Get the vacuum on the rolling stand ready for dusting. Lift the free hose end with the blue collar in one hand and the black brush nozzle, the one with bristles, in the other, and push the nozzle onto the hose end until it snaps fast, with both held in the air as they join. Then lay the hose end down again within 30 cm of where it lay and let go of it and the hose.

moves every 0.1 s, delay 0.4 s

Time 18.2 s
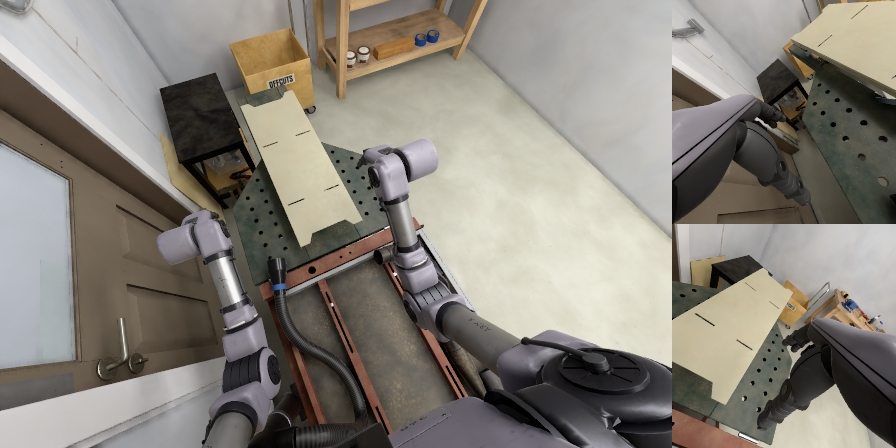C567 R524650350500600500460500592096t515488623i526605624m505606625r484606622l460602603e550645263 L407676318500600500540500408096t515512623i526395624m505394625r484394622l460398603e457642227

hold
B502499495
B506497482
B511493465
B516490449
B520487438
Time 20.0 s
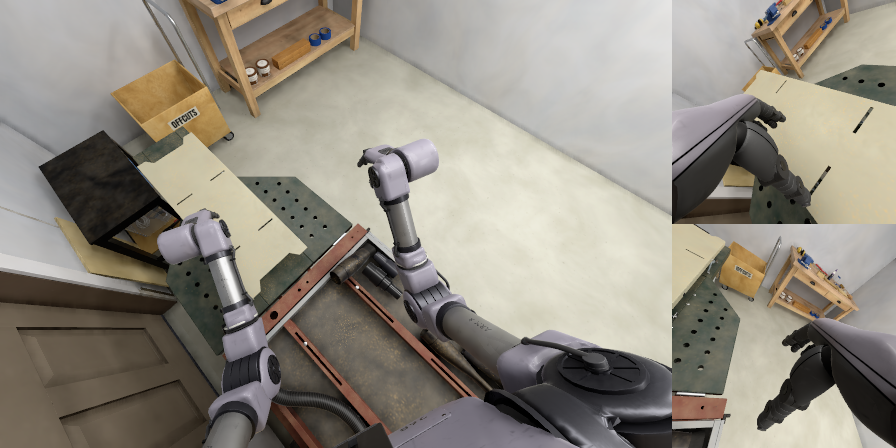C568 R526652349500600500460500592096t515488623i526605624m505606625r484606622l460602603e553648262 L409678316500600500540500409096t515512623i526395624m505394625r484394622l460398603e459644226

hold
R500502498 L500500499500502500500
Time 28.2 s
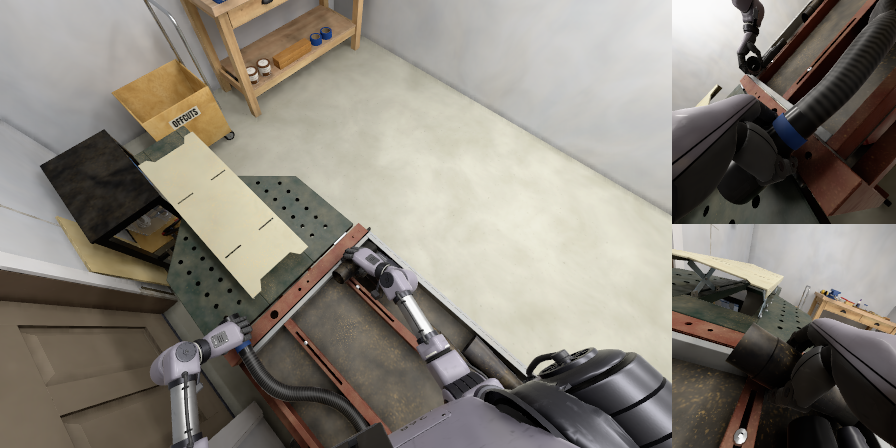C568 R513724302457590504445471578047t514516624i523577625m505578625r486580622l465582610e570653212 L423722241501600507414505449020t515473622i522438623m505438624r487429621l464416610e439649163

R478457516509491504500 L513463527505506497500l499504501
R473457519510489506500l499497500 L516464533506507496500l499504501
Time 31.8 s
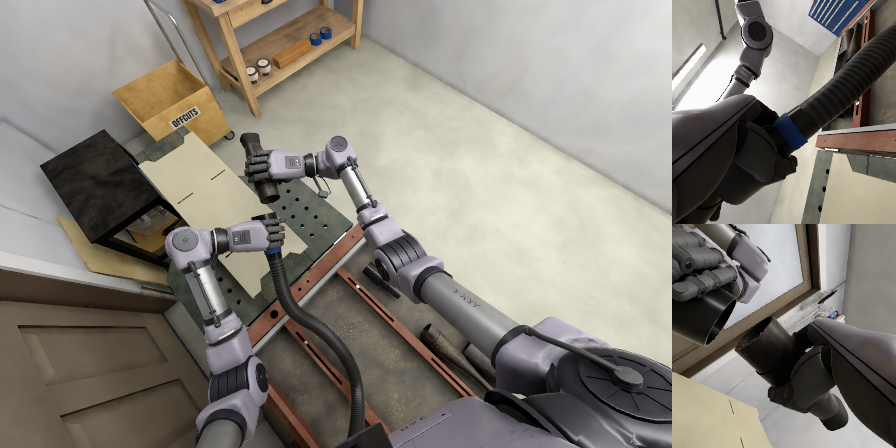C568 R446649345416553508448422464040t516519623i523572624m505577625r486579621l465579609e534630282 L457667307534584541407535507019t516473622i522438623m505439624r487432621l463412609e453646222

R486499489509492501500l498495501 Lr500505499l499503501
R486498489509492501500l498494501 Lr500505499l499503501
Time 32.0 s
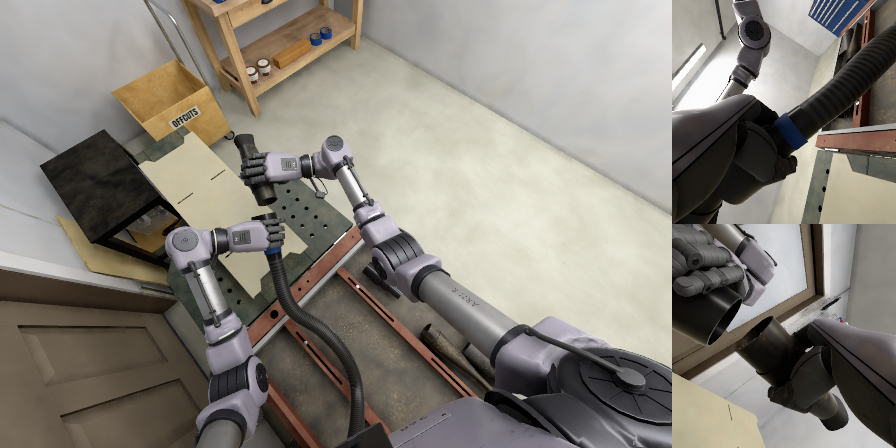C568 R442649343414551507451424457040t516519623i523572624m505576625r486579621l465579609e532628283 L457667307534584542407535507019t516473622i522438623m505439624r487432621l463412609e453646222

R487499490508493502500l497496500 Lr500505499l499503501
R492500493505496501500l497496500 Lr500505499l499503501
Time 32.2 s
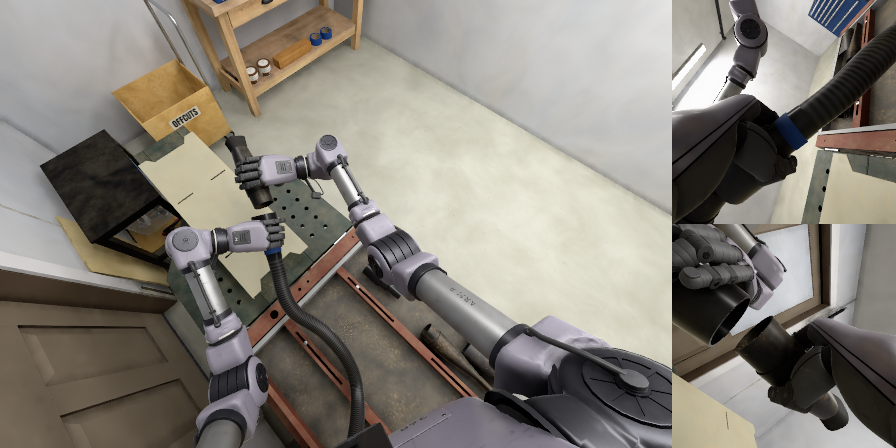C568 R439649340413549506455426450040t515519623i523572624m505577625r486579621l465579609e530626284 L457667307534584541407535507019t516473622i522438623m505439624r487432621l463412609e453646222

R497499498l497496500 Lr500505499l499503501
Rl497495500 Lt504458481r500505498l499503501
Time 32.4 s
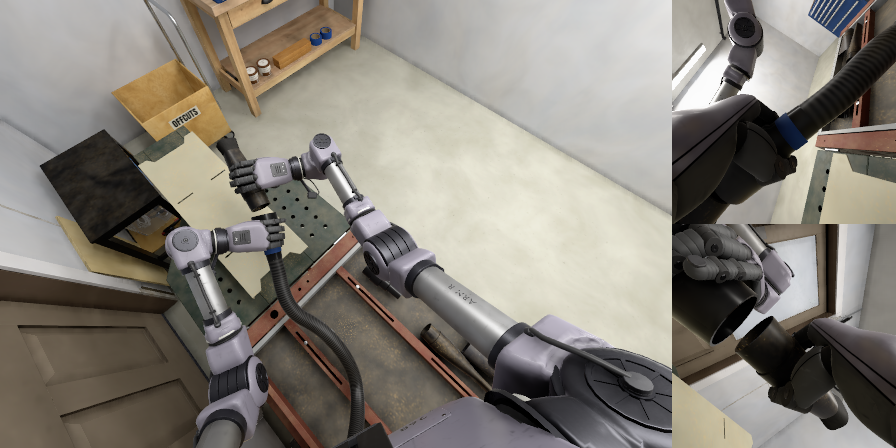C568 R436648338412548504458430442040t515519623i523572624m505577625r486580621l465579609e527623285 L457667307534584542407535507019t516473622i522438623m505439624r487433621l463412609e453646222

Rl497495500 Li498524491r500505498l499503501
Rl497494501 Lr500505498l499503501
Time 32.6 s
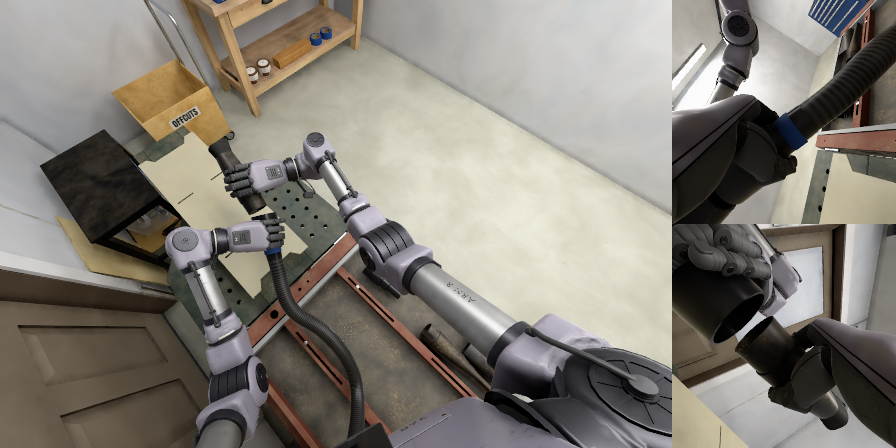C568 R434648336412547503461432438040t515519623i523572624m505577625r486580621l465580609e525621286 L457667307534584542407535507019t516473622i522438623m505439624r487433621l463412609e453646222

Rl497494501 Lr500505499l499503501
Rl497494501 Li498525490r500504499l499503501
